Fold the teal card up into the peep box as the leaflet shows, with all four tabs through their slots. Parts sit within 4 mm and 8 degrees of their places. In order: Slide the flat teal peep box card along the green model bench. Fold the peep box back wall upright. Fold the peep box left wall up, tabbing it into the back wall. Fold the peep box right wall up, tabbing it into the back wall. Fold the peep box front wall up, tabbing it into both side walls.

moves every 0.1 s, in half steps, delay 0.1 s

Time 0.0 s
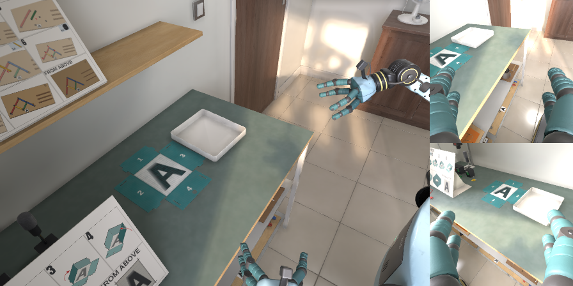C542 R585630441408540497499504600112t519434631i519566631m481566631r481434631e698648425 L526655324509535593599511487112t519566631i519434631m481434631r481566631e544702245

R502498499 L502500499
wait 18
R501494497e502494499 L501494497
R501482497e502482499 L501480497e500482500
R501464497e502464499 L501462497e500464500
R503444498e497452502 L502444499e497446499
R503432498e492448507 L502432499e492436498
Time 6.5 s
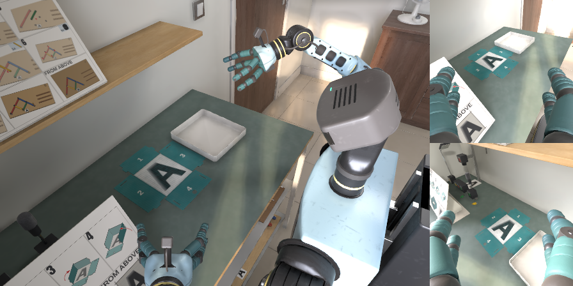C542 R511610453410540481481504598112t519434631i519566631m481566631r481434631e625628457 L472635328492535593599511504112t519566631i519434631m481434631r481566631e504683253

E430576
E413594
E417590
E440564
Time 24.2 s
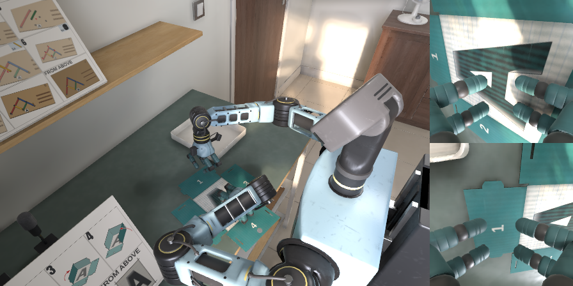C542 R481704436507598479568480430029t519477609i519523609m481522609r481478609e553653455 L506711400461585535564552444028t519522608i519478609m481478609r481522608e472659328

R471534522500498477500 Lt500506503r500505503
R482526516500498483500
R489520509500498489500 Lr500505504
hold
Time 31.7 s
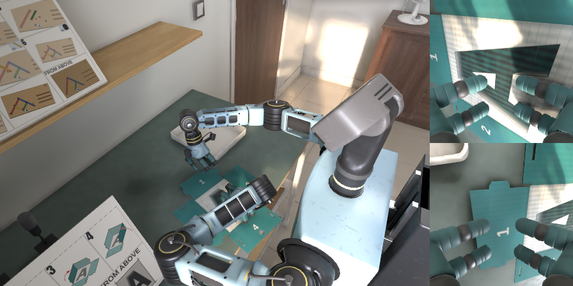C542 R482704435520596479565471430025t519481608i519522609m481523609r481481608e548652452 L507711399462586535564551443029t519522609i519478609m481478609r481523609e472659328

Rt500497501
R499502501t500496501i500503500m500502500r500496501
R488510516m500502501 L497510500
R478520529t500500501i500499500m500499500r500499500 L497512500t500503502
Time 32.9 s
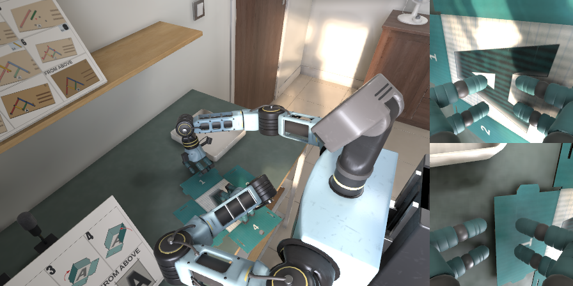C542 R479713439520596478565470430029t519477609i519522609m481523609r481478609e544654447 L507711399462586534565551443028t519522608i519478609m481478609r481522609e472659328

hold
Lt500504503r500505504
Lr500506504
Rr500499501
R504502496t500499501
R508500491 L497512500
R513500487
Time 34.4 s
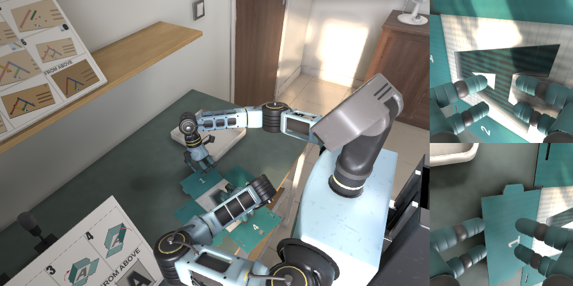C542 R482706436520596479565471430029t519476610i519521609m481522609r481475610e548653451 L507711399463586534565551443028t519522609i519478609m481478609r481522609e472659328

R524454476
R515460484i500498499 Lr500508505
R497466503t500504499i500498499m500497499r500503498
R482486524i500497499
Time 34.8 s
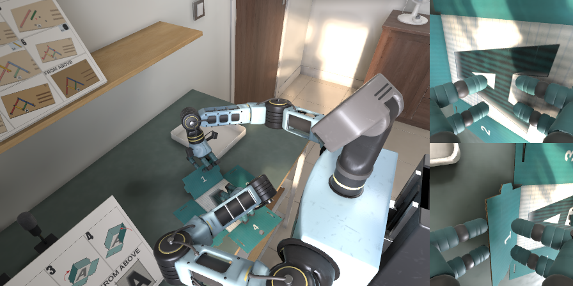C542 R484700434520596479565471430022t519479608i519518607m481518607r481479608e549651453 L507711399463586535565551443028t519522609i519478609m481478609r481522609e472659328

R478520540i500498500m500499500r500501499
R485540538t500497501i500506502m500506502r500498501
R493536527r500498502
Rr500498502
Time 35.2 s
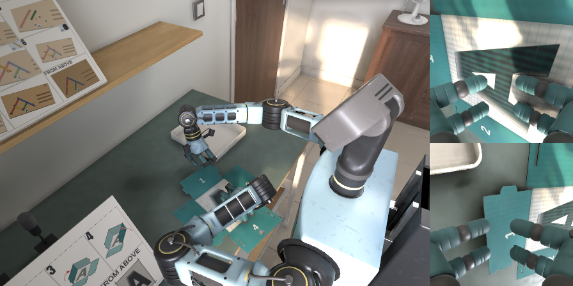C542 R481703439520595478565470430025t519479608i519520608m481520608r481479608e547651451 L507711399463586535565551443028t519522609i519478609m481478609r481522609e472659328

R500506503
Lt500506503r500509505
hold
R500504500
R503526506 L499510499
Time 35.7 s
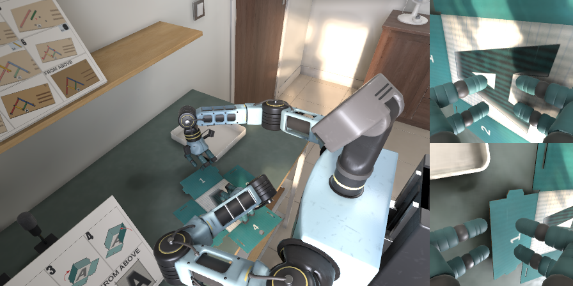C542 R481704440520596479565471430028t519478609i519523609m481523609r481478609e547651451 L507711399463586535565551443029t519523609i519478609m481478609r481522609e472659328

R507550510501502501500 L501510499
R513552504
R517538494
R518516487
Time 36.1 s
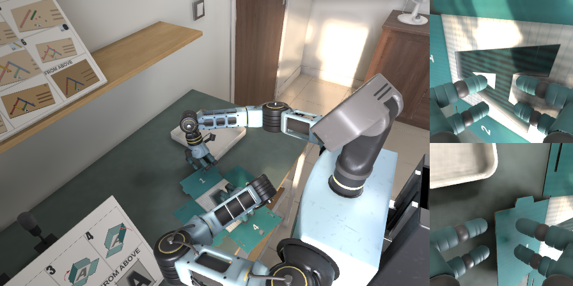C542 R483711441520596479565471430028t519478609i519523609m481523609r481478609e548654451 L507711399463586534565551443029t519523609i519478609m481478609r481522609e472659328

R518498484t500505500i500495500m500495500r500505500 L501510499
R518478481 Lr500509505
R519460480503500503500m500495500r500505500
R524450476506500506500t500505500i500495500m500495500r500505500
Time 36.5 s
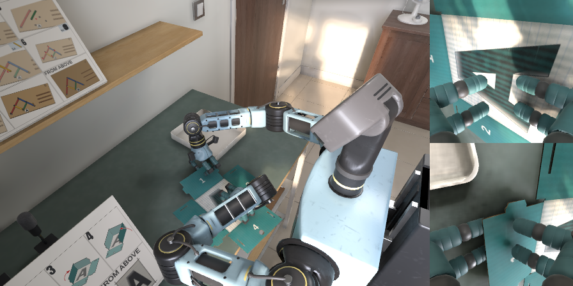C542 R485709438519596479565472429020t519482609i519518609m481518609r481482609e552654454 L507711399462586534564551443029t519523609i519478609m481478609r481522609e472659328

R529448470509500511500t500500501i500496500m500495500r500505500
R533452466509500517500t500499500i500496500m500495500r500505500
R535458461507500524500i500495500m500495500r500501500
R535468461503502528500m500495500r500500499
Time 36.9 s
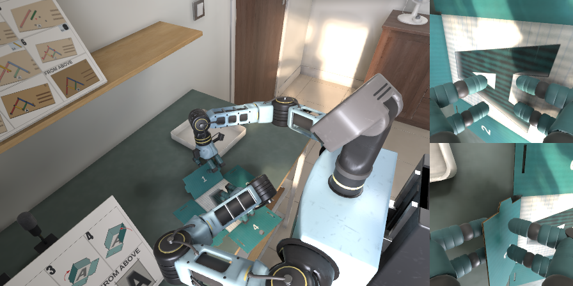C542 R490702433510598485567482428015t519482609i519514609m481513609r481485610e559652459 L507711399462586534564551443029t519523609i519478609m481478609r481522609e472659328

R533478463500502531500i500496500m500495500r500499499
R529486467498502531500i500496500m500495500
R525492471498502531500i500496500m500495500
R518496479496502527500i500496500m500496500
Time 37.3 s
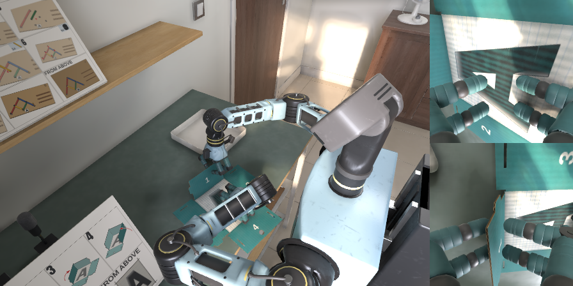C542 R494699428493599485568494427010t519482609i519509609m481507609r481483610e569652463 L507711399462586534564551443029t519523609i519478609m481478609r481522609e472659328

R514498486496502524500i500496500m500497500 Lt500505503
R508498491496502516500t500501499i500499499m500499499r500503498
R504500496t500504498i500497497m500496497r500507496
Rt500506496i500494494m500493494r500511493
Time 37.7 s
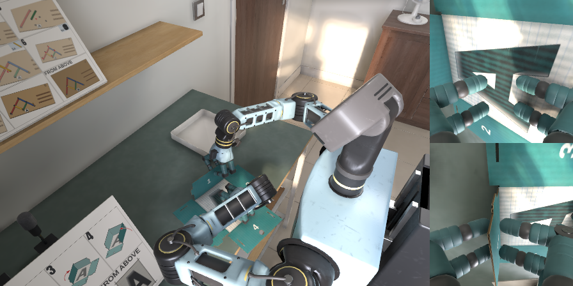C542 R496699426482597484568500426006t519483608i519506608m481504608r481485609e575653464 L507711399462586534564551443029t519523609i519478609m481478609r481522609e472659328

Ri500494495
Rt500505498i500494497m500494496r500509495
Ri500496499
hold
Rm500494496
R501500499 L500506497501498501500
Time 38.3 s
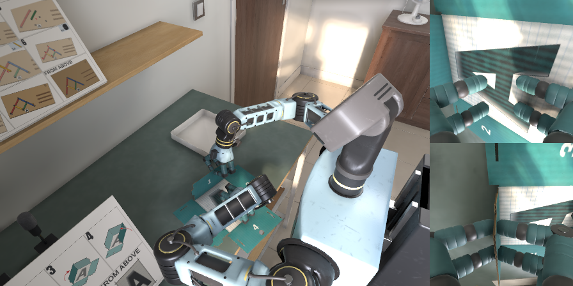C542 R495699426482597483568500426000t519488606i519502605m481502607r481489608e576653464 L507711399462586534564551443029t519523609i519478609m481478609r481522609e472659328

R503504497 L499498496501496499500
R503506497 L490484490503484491500t500504503
R504510496 L480468483501466479500
Ri500497498 L464460474501446467500t500501501r500507502
Rt500502499 L447464468501434459500t500497498r500498498
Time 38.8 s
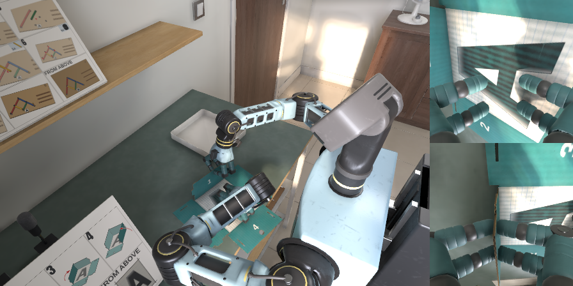C542 R496699426482597483568500426000t519488606i519502605m481501606r481489608e576653464 L505708398465588531574546451033t519527612i519478609m481478609r481529613e471659325

R503510497 L434478461501428453500t500496497r500494496
L426488459502426452500r500494496e485526424
L424494457502424452500
L424498457501424450500
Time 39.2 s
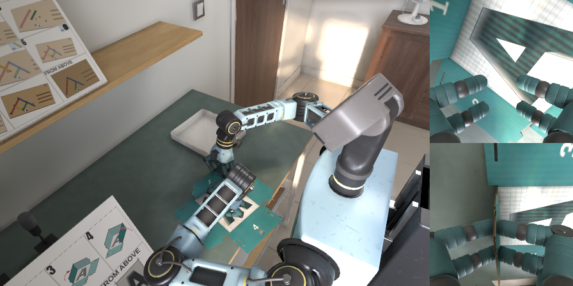C542 R496699426481597484568500426000t519488606i519501605m481501606r481489607e576653464 L495704392479596520596524485029t519523609i519478609m481478609r481524610e468662314

L423500459499426452500
L422502460499426452500
L420506470501426453500r500499500
L421514484501426453500
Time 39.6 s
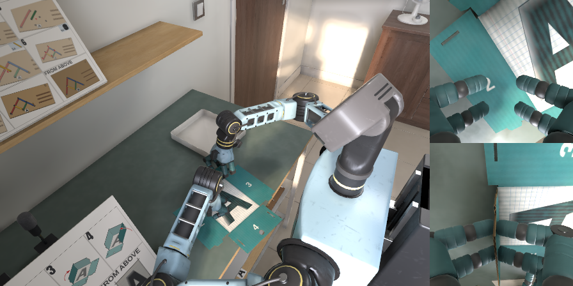C542 R496699426481597484568500426000t519488606i519501605m481501606r481489607e576653464 L483705386499599515596497526029t519523609i519478609m481478609r481523609e467665303

L426520498501432456500
L436522508501440462500
L451520511501454470500
L466516509
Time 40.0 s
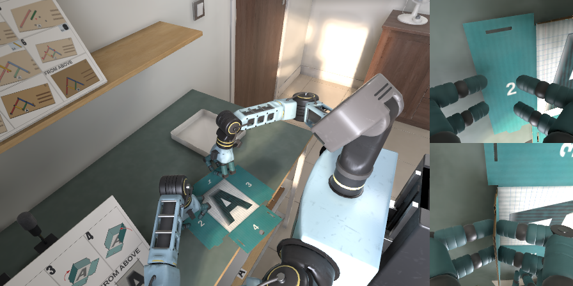C542 R496699426481597484568500426000t519488606i519501605m481501606r481489607e576653464 L471708386519596519574473561029t519523609i519478609m481478609r481522609e468667300

L480510506
hold
hold
hold
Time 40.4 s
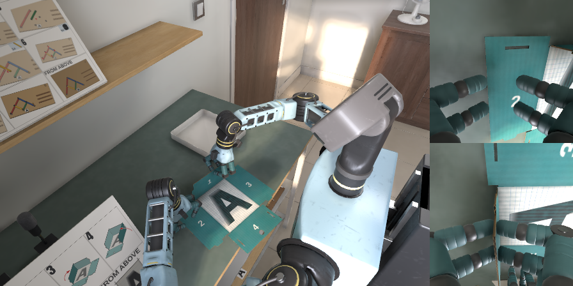C542 R496699426481597484568500426000t519488606i519501605m481501606r481489607e576653464 L468709387521596520570471565029t519523609i519478609m481478609r481522609e468667300

hold
hold
L500500500
hold
hold
L500500500
hold
Ri500498500
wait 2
R501510499 L500512500
R501512499 L500522503
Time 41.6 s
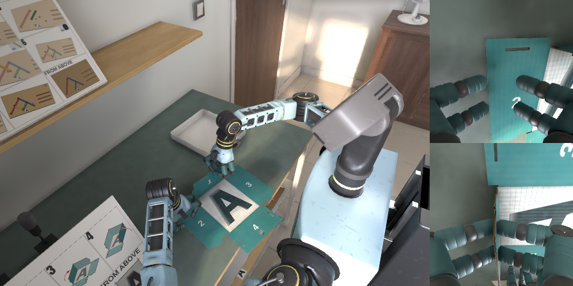C542 R496699426482597484568500426000t519488606i519502605m481501606r481489607e576653464 L468709387521596520570471565029t519523609i519478609m481478609r481522609e468667301

L501526504
L507522507
L513514513
L519508515
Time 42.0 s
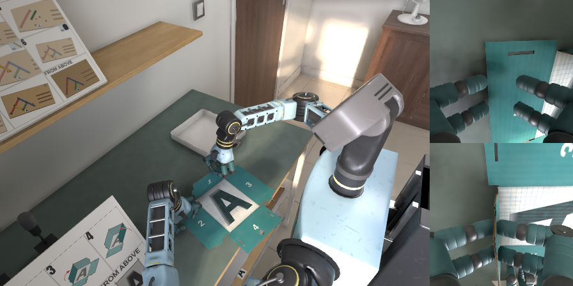C542 R496699426481597484568501426000t519488606i519502605m481501606r481489607e576653464 L469713388521596520570471565029t519523609i519478609m481478609r481522609e469669302

L516502512
L511500508
L510488507
L510474507
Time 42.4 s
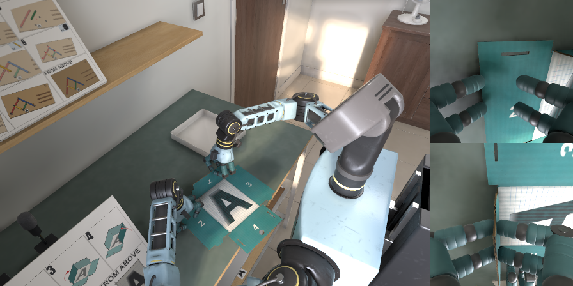C542 R496699426481597484568501426000t519488606i519502605m481501606r481489607e576653464 L470713389521596520570471565032t519523609i519475609m481475609r481522609e469669303

L510458510i500504500m500504500
L513448513i500505499
L517446517i500506498m500506498
L522448521i500507498m500507498
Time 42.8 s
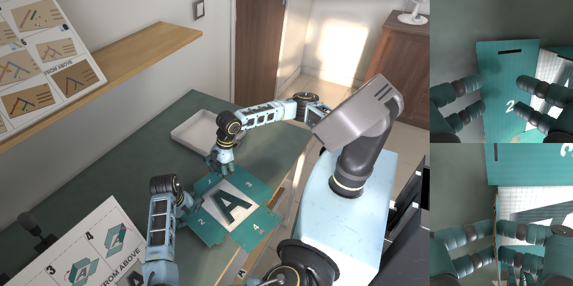C542 R496699426481597484568501426000t519488606i519502605m481501606r481489607e576653464 L471706390521596520570471565033t519523609i519474611m481474611r481522609e468666304

L527450526i500508497m500508497
L529454528500500497500m500508497
L517462517i500508497m500508497
L500476500i500507498m500507498
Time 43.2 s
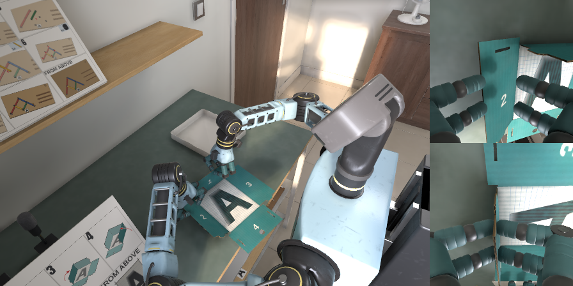C542 R496699426481597484568501426000t519488606i519502605m481501606r481489607e576653464 L474697392521596520570471565029t519523609i519478608m481478608r481522609e467663308

L477514478m500505499
L460546461i500501500m500501500
L465550464i500497501m500497501
L478534476i500496502m500496502
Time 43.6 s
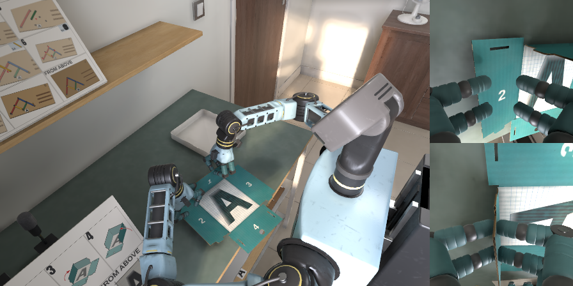C542 R496699426481597484568500426000t519488606i519502605m481501606r481489607e576653464 L470702389522596520570471565025t519523609i519481608m481481608r481522609e467665303

Li500496501
Lm500498501
hold
Lm500499500
L500514497e506512500
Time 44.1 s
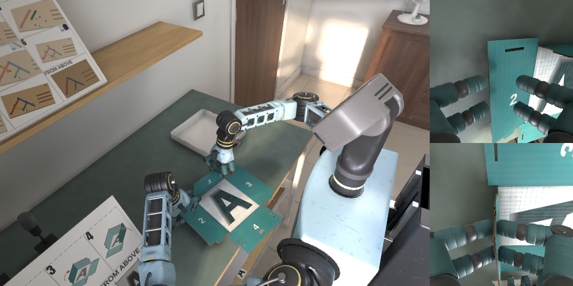C542 R496699426481597484568500426000t519488606i519502605m481501606r481489607e576653464 L469704387522596520570471565029t519523609i519478609m481478609r481522609e467665302

R500510497 L499542496
L501556499
L507548504
L514526511
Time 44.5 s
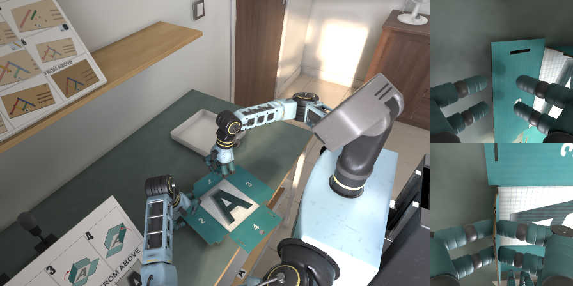C542 R496699426481597484568500426000t519488606i519502605m481501606r481489607e576653464 L469709387522596520570471565029t519523609i519477609m481478609r481522609e469668302

L516508512
L517490514
L519470515
L522454521
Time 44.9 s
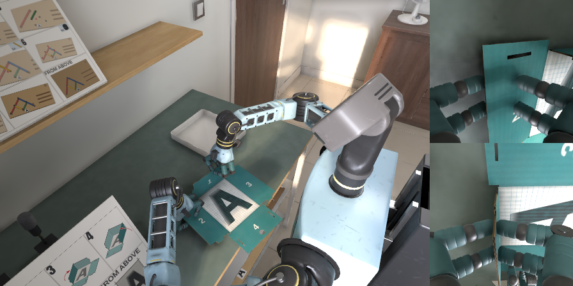C542 R496699426481597484568500426000t519488606i519502605m481501606r481489607e576653464 L471711389522596520570471565029t519523609i519477609m481478609r481522609e469668304

L526446525
L533450529
L539456535
L540466536
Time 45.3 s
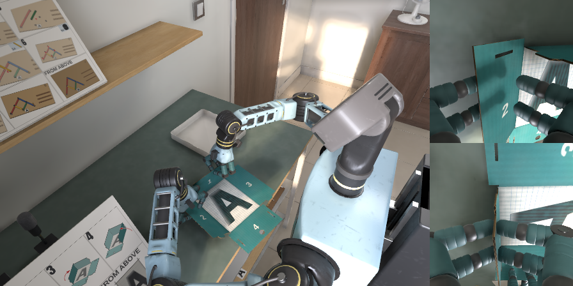C542 R496699426481597484568500426000t519488606i519502605m481501606r481489607e576653464 L475703394521596520570471565029t519523609i519477609m481477609r481522609e469666309

L537476533
L529484525
L517492514
L509496506501500501500
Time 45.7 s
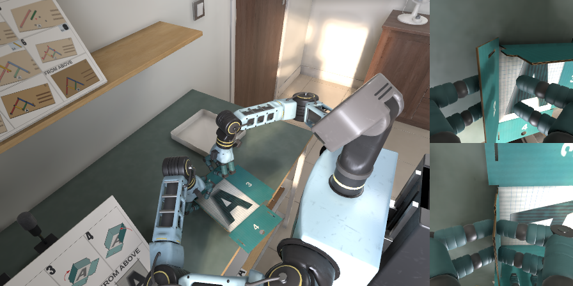C542 R496699426481597484568500426000t519488606i519502605m481501606r481489607e576653464 L481699399522596520570471565030t519523609i519477609m481477609r481522609e469665314

Li500501501
L500500500
hold
hold
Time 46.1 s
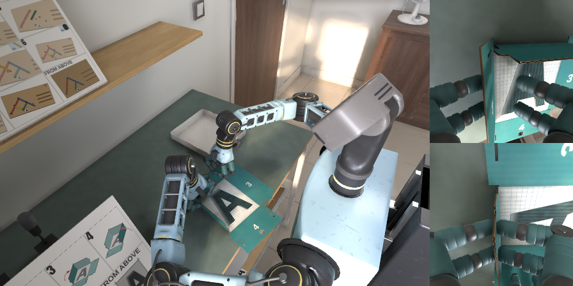C542 R496699426481597484568500426000t519488606i519502605m481501606r481489607e576653464 L481699399521596520570471565029t519523609i519477610m481477609r481522609e469665314

L504502501
R501508496 L507502504m500501499
L510502507i500500499
L511500508499500499500
L513500510
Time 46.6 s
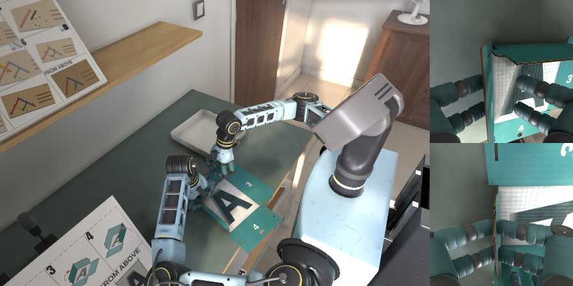C542 R496699426481597484568500426000t519488606i519502605m481501606r481489607e576653464 L482699400521596520570471565029t519523609i519477609m481478609r481522609e470665315

L513500510
L511500508
L511500508m500500501
L511500508
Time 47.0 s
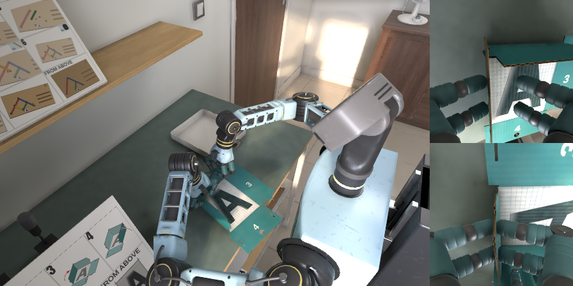C542 R496699426481597484568500426000t519488606i519502605m481501606r481489607e576653464 L484699402522596519570471565029t519523609i519477609m481478608r481522609e470665317

L511500508
L507500507
Li500501500
hold
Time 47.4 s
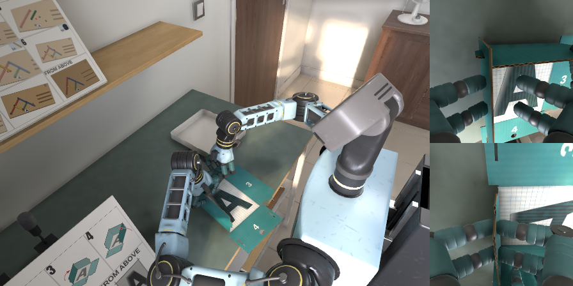C542 R496699426481597484568500426000t519488606i519502605m481501606r481489607e576653464 L486699403521596519570471566030t519523609i519477609m481477609r481522609e471665318

hold
R500504497t500501500m500497499r500504498 L501500499501500504500
R500500497t500499500i500500501m500499500r500499500 L500500494503500508500t500495500i500501500m500501500r500495500
R500494497t500498500i500502500m500502500r500498500 L498500487505498518500i500501500
R500490497t500496500i500504500m500504500r500496500 L500500480506498528500t500495500i500500499r500495500
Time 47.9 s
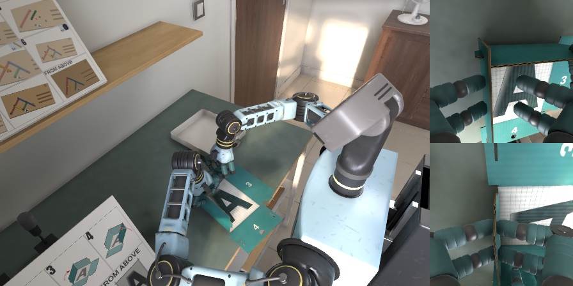C542 R496699426482597483568500426000t519487606i519502605m481502606r481488607e576653464 L485699403519596520570472565028t519520609i519477609m481477609r481520609e470665317

R501482499t500490501i500517501m500517500r500490500 L502498475506496534500t500495500i500500499r500495500
R503470497501496501500t500489502i500519502m500521501r500489501 L507498470506496537500t500495500i500499500r500495500
R507452498504482504500t500495502i500515503m500516502r500493501 L508498472506498534500t500495500r500495500
R513438501509464508500i500508502m500508502r500498501 L508500474506498531500t500495500r500495500
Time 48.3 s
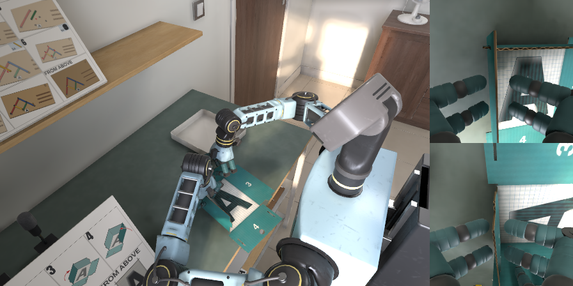C542 R496696426482597483568500427024t519477608i519517607m481518607r481478608e576652465 L485699399501597524573483566021t519514609i519477609m481477609r481515609e469664313

R534444508510442513500r500500501 L507500482503498523500t500495500r500495500
R557458516513426515500 L505500486502498516500t500495500r500495500
R578480523514416517500 Lt500495500r500495500
R590496525517412517500 Lt500495500r500495500
